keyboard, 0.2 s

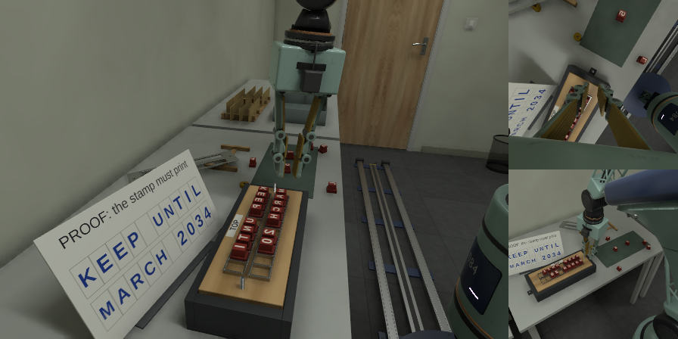R 82 286 617, -7 100 1, 99 7 12, 24. Base. Camera 413, 1 43 90, 100 -3 0

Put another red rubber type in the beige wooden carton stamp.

> d22 f4 w53 i1 q5 j1 z3
